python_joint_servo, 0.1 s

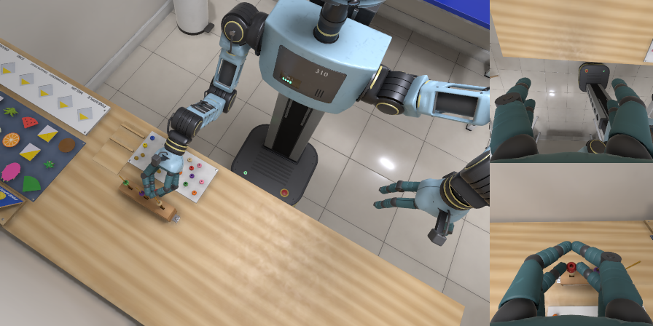R joints 15 3 -4 121 -3 -79 97, 586 -233 210, 84 -4 -54, -5 -100 0, 0, tips 19 -6 130, 19 7 130, -19 14 131, -19 -15 131. L joints 164 52 -137 89 128 -110 116, 404 342 456, 0 0 -100, 0 -100 0, 112, tips 19 66 131, 19 -66 131, -19 -66 131, -19 66 131. Torso joints 708. Base. Camera 716 68 1078, -36 -12 -93, -47 88 6
right.servo_j([0.262, 0.060, -0.066, 2.115, -0.044, -1.379, 1.698])
right.gripper.move(0.000)
right.move_thumb(0.019, -0.006, 0.130)
right.move_index(0.019, 0.007, 0.130)
right.move_middle(-0.019, 0.014, 0.131)
right.move_ring(-0.019, -0.015, 0.131)
left.servo_j([2.868, 0.916, -2.385, 1.553, 2.236, -1.915, 2.017])
left.gripper.move(0.112)
left.move_thumb(0.019, 0.066, 0.131)
left.move_index(0.019, -0.066, 0.131)
left.move_middle(-0.019, -0.066, 0.131)
left.move_ring(-0.019, 0.066, 0.131)
torso.move(0.708)
base.move(0.000, 0.000, 0.000)

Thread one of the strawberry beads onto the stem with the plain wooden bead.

right.servo_j([0.287, 0.058, -0.063, 2.061, -0.042, -1.349, 1.695])
right.move_thumb(0.019, -0.004, 0.130)
right.move_index(0.019, 0.004, 0.129)
right.move_middle(-0.019, 0.010, 0.129)
right.move_ring(-0.019, -0.010, 0.129)
left.servo_j([2.869, 0.916, -2.385, 1.554, 2.237, -1.915, 2.017])
